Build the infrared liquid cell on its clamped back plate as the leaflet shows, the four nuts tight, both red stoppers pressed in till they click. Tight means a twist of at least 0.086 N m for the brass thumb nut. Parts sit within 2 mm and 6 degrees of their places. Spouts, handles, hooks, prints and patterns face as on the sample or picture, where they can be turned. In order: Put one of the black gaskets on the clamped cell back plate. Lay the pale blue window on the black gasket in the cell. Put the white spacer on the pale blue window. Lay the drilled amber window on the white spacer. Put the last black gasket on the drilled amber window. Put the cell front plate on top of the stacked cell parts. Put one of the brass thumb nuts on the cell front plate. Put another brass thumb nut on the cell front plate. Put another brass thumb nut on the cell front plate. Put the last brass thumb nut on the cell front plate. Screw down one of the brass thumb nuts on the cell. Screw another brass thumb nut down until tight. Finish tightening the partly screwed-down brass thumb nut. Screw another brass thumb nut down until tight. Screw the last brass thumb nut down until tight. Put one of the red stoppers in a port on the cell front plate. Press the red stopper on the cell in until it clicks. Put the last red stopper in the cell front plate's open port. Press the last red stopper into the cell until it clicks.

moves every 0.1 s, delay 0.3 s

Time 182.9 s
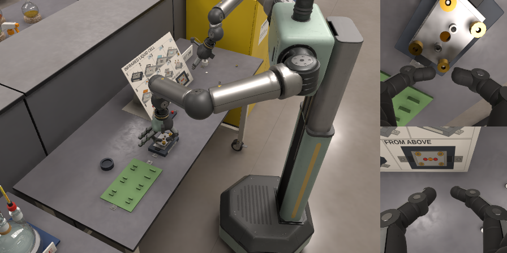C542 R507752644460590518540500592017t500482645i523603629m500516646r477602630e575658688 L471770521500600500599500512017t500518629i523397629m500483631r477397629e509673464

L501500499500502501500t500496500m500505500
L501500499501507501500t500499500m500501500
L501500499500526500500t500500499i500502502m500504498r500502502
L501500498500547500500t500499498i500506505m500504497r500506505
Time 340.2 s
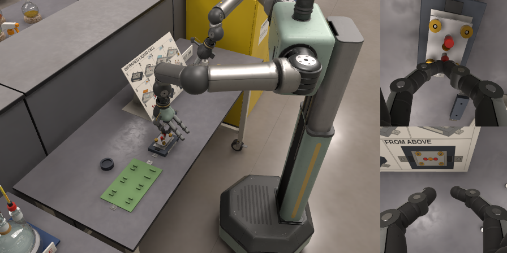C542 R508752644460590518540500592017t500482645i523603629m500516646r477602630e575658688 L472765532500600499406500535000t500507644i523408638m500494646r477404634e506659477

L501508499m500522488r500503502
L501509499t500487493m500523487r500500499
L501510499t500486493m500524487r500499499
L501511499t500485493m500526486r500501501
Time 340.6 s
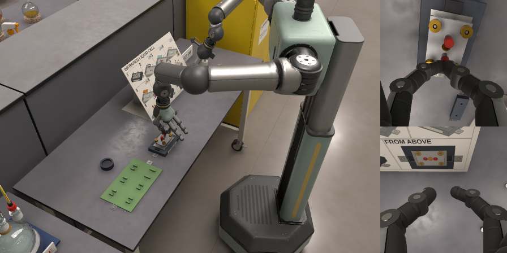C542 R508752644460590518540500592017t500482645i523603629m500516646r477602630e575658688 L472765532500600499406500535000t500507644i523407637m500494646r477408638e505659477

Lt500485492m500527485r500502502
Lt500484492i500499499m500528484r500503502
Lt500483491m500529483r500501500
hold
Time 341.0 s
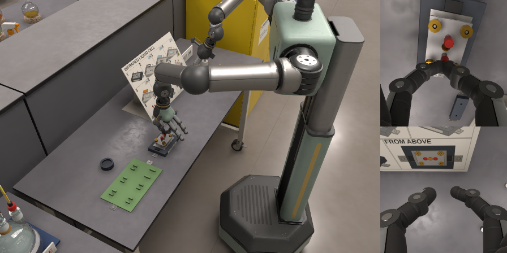C542 R508752644460590518540500592017t500482645i523603629m500516646r477602630e575658688 L472765533499600499406500535000t500507644i523406637m500494646r477408637e505659477

L501512498t500482490m500531481r500502501
hold
L501514499t500480489i500497498m500533479r500503502
L500514499
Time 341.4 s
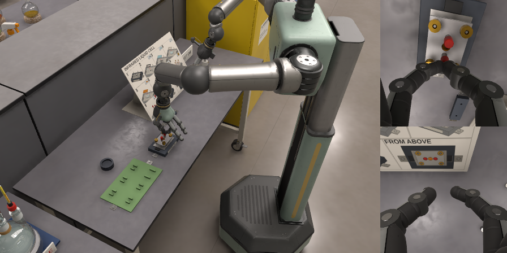C542 R508752644460590518540500592017t500482645i523603629m500516646r477602630e575658688 L472765533499600499406500535000t500507644i523409638m500494646r477410638e505659477

L500515499t500479488i500498498m500535477r500502501
hold
Lt500478487m500537476r500502501
Lt500477486i500504503m500538474
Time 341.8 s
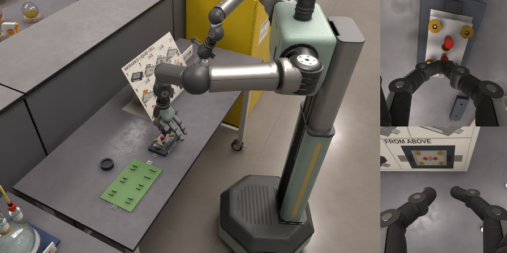C542 R508752644460590518540500592017t500482645i523603629m500516646r477602630e575658688 L472765532499600499406500535000t500506643i523407637m500494646r477413640e505659478

Li500506504r500502501
Lt500476485m500539472r500502501
L500512499t500477486m500538474r500504502
L500509499t500481490i500504502m500533480r500505503
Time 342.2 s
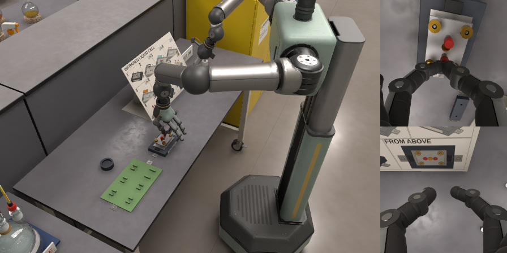C542 R508752644460590518540500592017t500482645i523603629m500516646r477602630e575658688 L472765532499600499406500535000t500506643i523408638m500494646r477414641e505659478

L500506499t500484492i500505502m500529484r500505503
L500503499t500485492i500504502m500527485
L500500499t500491495i500497498m500519490r500496498
L500497499t500503499i500487492m500502497r500486492
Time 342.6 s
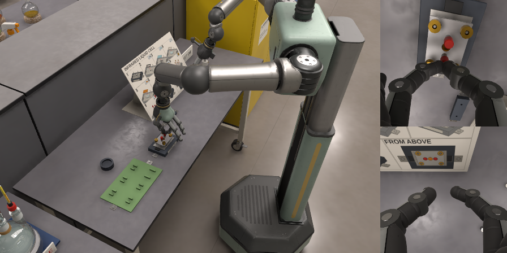C542 R508752644460590518540500592017t500482645i523603629m500516646r477602630e575658688 L472765532500600499406500535000t500506643i523414641m500494646r477418643e505659478

L500496500t500512501i500482487m500490500r500482489
L500496500t500512502m500489501r500483488
Li500491493
hold
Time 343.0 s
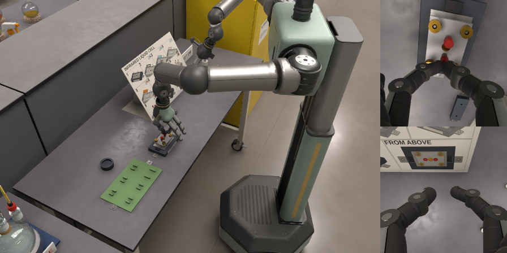C542 R507752644460590518540500592017t500482645i523603629m500516646r477602630e575659688 L471765532500600499406500535000t500508643i523410639m500493645r477412640e505659477

Lt500503500r500496496
L501501498
L501505498
L501507499
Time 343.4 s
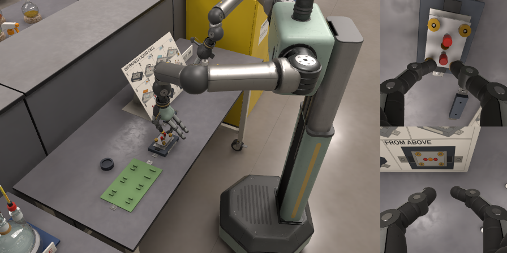C542 R507752644460590518540500592017t500482645i523603629m500516646r477602630e575658688 L471764533500600499406500535017t500518645i523398629m500483647r477402633e505658477

L501507499
L501505499
L501503499
L501502499
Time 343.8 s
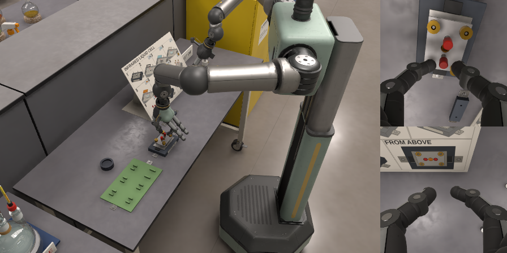C542 R507752644460590518540500592017t500482645i523603629m500516646r477602630e575658688 L471766533500600499406500535018t500519645i523398629m500483647r477402633e505659477

hold
hold
Lt500499500m500502500
L501500499t500495500m500505500
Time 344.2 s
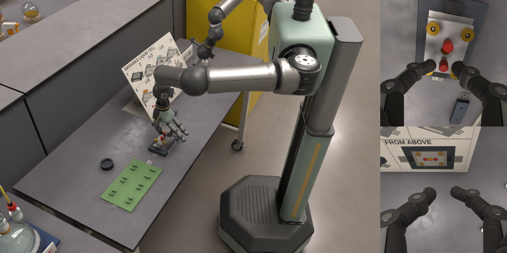C542 R507752644460590518540500592017t500482645i523603629m500516646r477602630e575658688 L471768532500600499406500535018t500519645i523398629m500483647r477402633e505661478

hold
Lm500506500
Lt500495500m500506500
Lt500495500m500501499
Lt500498499m500505498
Lt500494497i500504504m500511494r500498498
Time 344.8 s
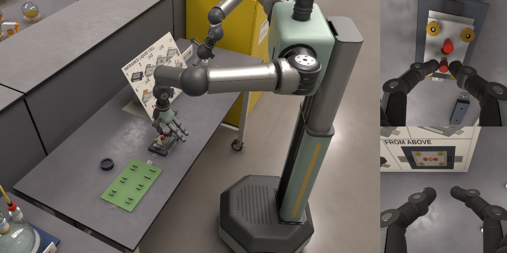C542 R507752644460590518540500592017t500482645i523603629m500516646r477602630e575658688 L471768532500600499406500535010t500515645i523398629m500487647r477402633e505661478

Lt500491495i500506505m500518492r500502501
Li500506505r500505504
Lt500491496i500506505r500505504
Li500506505r500503502
L501499500i500507505r500502501
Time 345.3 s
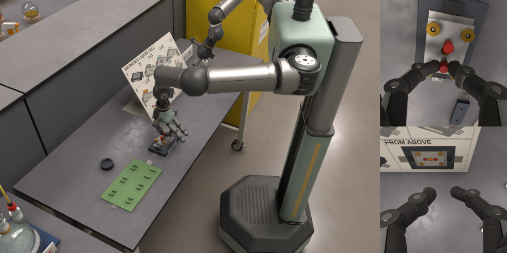C542 R507752644460590518540500592017t500482645i523603629m500516646r477602630e575658688 L471768532500600499406500535007t500513644i523402633m500489646r477405636e505661478

Lr500502501
Lr500503502
Li500504502r500505503
Li500505503
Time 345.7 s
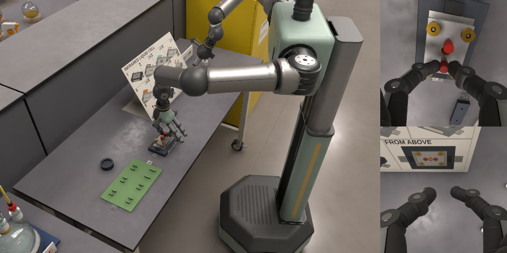C542 R507752644460590518540500592017t500482645i523603629m500516646r477602630e575658688 L472768532500600499406500535007t500514644i523409638m500489646r477410639e505661478

L501498499
Li500505503r500502501
L501497499
Li500502501r500502501
hold
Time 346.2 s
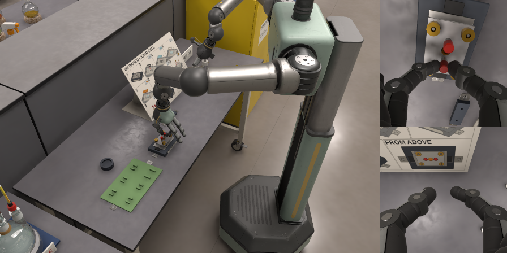C542 R507752644460590518540500592017t500482645i523603629m500516646r477602630e575658688 L472768532500600499406500535007t500514644i523414642m500489646r477415642e505661478

Lt500490496i500501500r500502501
hold
Li500502501r500502501
L501499499i500503501r500502501
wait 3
Lt500492496i500501500m500513494r500501500
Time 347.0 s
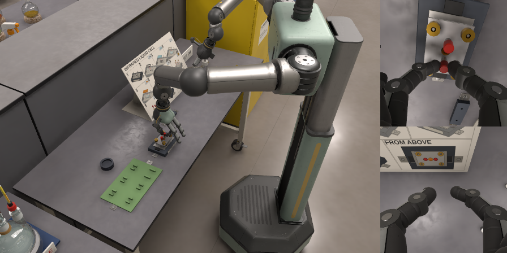C542 R507752644460590518540500592017t500482645i523603629m500516646r477602630e575658688 L472768532500600499406500535007t500514644i523421645m500489646r477419644e505661478

Lt500497499m500506498
L501498499t500501500i500499500m500499500r500499500
Li500499500r500499500
Lt500501500
Lt500501500m500500499
L501499499t500502500m500498500
Lt500504500m500496500
Lt500503500
Lt500502500i500490495m500497500r500491495
Li500486492r500488493
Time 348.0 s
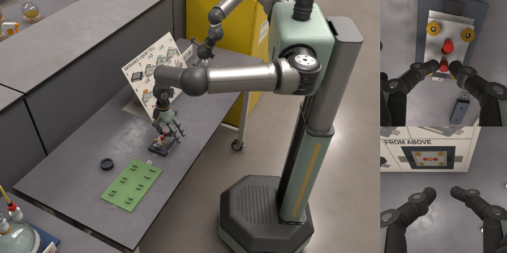C542 R507752644460590518540500592017t500482645i523603629m500516646r477602630e575658688 L471768532500600499406500535012t500516645i523421645m500487647r477419644e505661478

Li500486492r500489493
Li500487491r500493495
L501499499i500489491r500496497
L501498499i500492493r500489491
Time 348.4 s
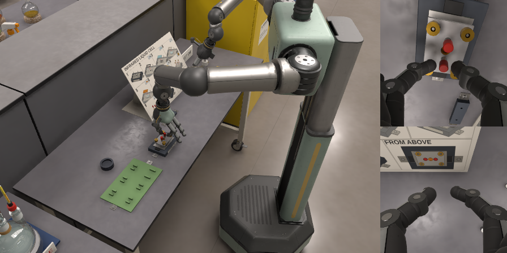C542 R507752644460590518540500592017t500482645i523603629m500516646r477602630e575658688 L471768532500600499406500535018t500519645i523414641m500483647r477412641e505661478

L501497499
L501496499t500501500i500497498m500499500r500493494
L501493499t500505500m500496500r500497497
L501488499t500506500m500494500
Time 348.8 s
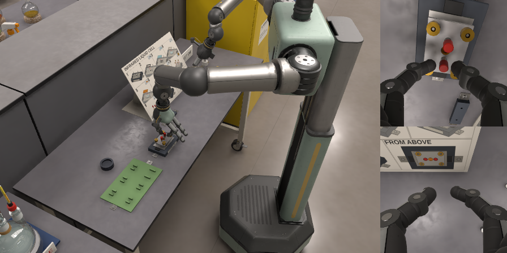C542 R507752644460590518540500592017t500482645i523603629m500516646r477602630e575658688 L471768532500600499406500535018t500519645i523400631m500483647r477403634e505660477

L504480498m500495500
L508472497
L511465495
L513460494
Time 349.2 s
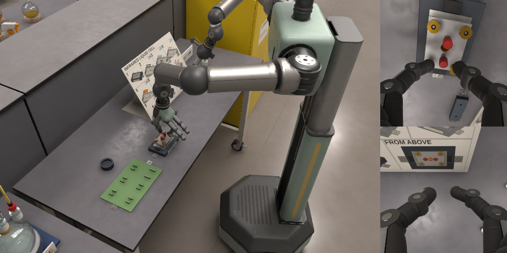C542 R507752644460590518540500592017t500482645i523603629m500516646r477602630e575658688 L471765533500600499406500535024t500522645i523397629m500480647r477398630e506659477

L514462494
L512467495
L509475496e504482495
L507483497e503484499
